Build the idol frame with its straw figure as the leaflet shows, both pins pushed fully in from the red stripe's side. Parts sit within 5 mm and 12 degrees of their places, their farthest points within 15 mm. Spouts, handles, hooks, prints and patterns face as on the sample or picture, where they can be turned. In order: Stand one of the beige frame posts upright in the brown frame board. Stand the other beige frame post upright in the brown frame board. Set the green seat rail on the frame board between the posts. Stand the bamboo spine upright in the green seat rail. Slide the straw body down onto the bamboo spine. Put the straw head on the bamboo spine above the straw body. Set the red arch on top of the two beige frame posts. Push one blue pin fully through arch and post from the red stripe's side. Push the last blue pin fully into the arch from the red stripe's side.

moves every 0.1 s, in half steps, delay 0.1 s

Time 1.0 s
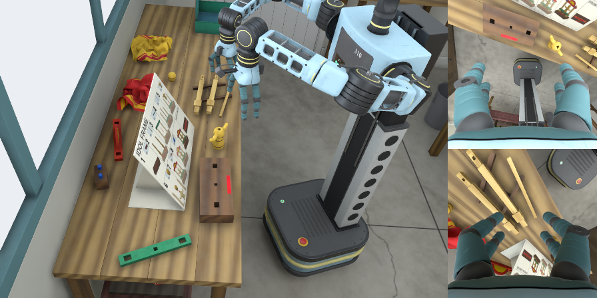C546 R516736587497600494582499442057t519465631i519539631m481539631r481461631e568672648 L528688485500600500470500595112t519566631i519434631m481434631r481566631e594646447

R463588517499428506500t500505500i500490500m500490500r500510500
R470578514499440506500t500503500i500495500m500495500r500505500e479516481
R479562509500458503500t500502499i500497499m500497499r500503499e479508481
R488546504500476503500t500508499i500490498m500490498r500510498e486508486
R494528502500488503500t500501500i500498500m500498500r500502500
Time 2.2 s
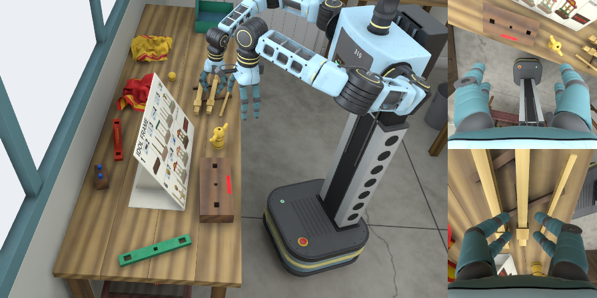C546 R508757590497600491599502488038t519473631i519527631m481527631r481473631e563677643 L528688485500600500470500595112t519566631i519434631m481434631r481566631e594646447

hold
hold
R504496499
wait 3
R502510499502500499500t500502500i500498500m500498500r500502500
R503524500500502497500t500508498i500487497m500487497r500513497
R503542500t500504500i500496500m500496500r500504500
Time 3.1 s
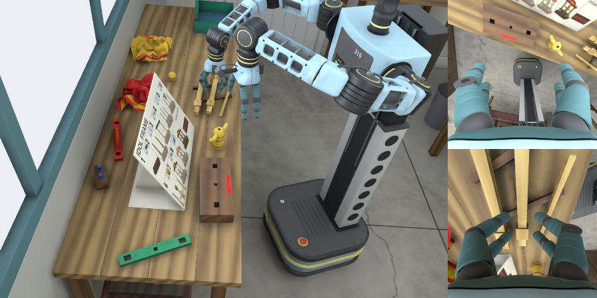C546 R508758590498600492599501488036t519474631i519526631m481526631r481474631e563677643 L528688485500600500470500595112t519566631i519434631m481434631r481566631e594646447

R503552500t500511497i500483495m500483495r500517495
R503544500500500500500t500499501i500501501m500501501r500499501
R504530499i500503501m500503501r500497501
hold
R503504497
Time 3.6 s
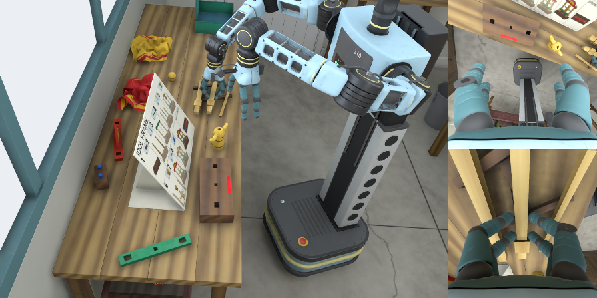C546 R508767591499600492599500488024t519478631i519519630m481519630r481481630e562680641 L528688485500600500470500595112t519566631i519434631m481434631r481566631e594646447

R502500499
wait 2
Rt500505500i500496500m500496500r500504500
R502496499
Rt500505500r500504500
Rt500505500i500496500m500496500r500504500
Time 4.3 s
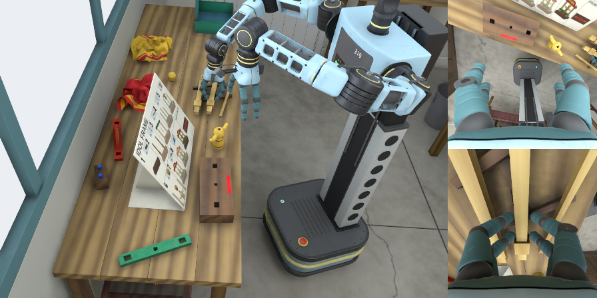C546 R508767591499600492599500488022t519481631i519519631m481519631r481481631e562680641 L528688485500600500470500595112t519566631i519434631m481434631r481566631e594646447

Rt500505500i500496500m500496500r500504500
Rt500503500i500496500m500496500r500504500
Rt500506498i500492498m500492498r500508498
R504496499t500518491i500474487m500474487r500526487
R504488499t500528483i500460473m500461473r500539473
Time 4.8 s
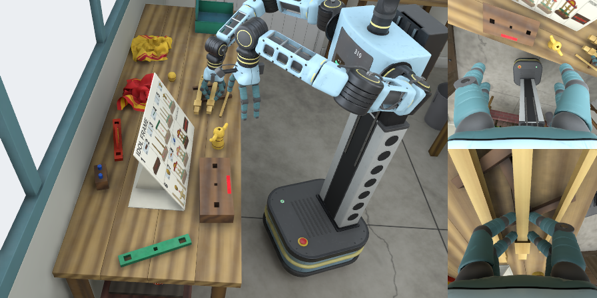C546 R508767591499600492599500488015t519485631i519516631m481516631r481484631e562680641 L528688485500600500470500595112t519566631i519434631m481434631r481566631e594646447

R503472497498500501500t500530481i500457467m500457468r500542468
R502440496489496506500t500529482m500458468
R499408493480488513500t500528483
R498396481466472528500
R497400471454458539500r500540470
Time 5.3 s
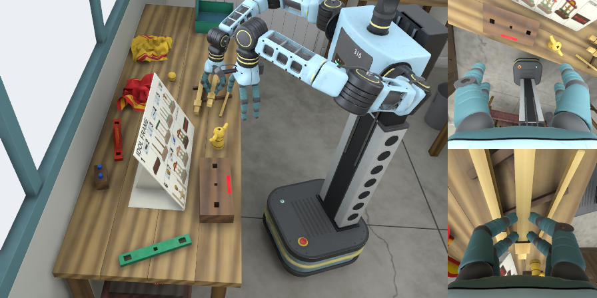C546 R508756589494599484600505492012t519487630i519516631m481515631r481486630e565678645 L528688485500600500470500595112t519566631i519434631m481434631r481566631e594646447

R496416463452448549500
R495430458455444556500 L503500497
R494442451460446563500
R495448445465448569500
R496454437472452574500
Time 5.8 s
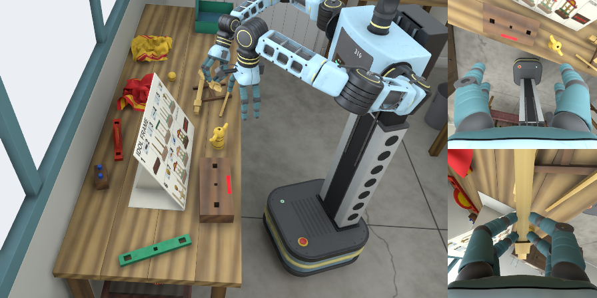C546 R506739580472580447587545522012t519487630i519516631m481515631r481486630e578675655 L528688485500600500470500595112t519566631i519434631m481434631r481566631e594646447

R497458428476456578500
R498464414481462582500
R498468404485470584500
R500476400489478578500e456510477
R503482405491484569500e443502467
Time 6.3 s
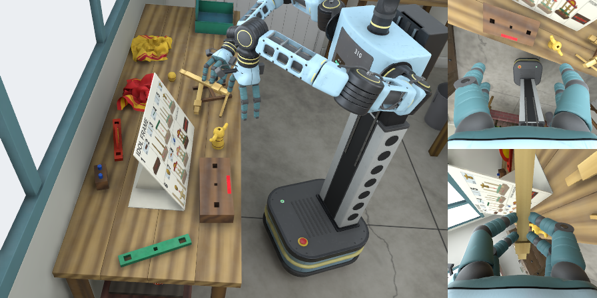C546 R504730562453547425538587532012t519487630i519516631m481515631r481486630e580677656 L528688485500600500470500595112t519566631i519434631m481434631r481566631e594646447

R508484404493488565500
R508490388498492568500
R510494369504500576500t500527484i500457466m500458467
R515500352515510580500
R520506348528520577500
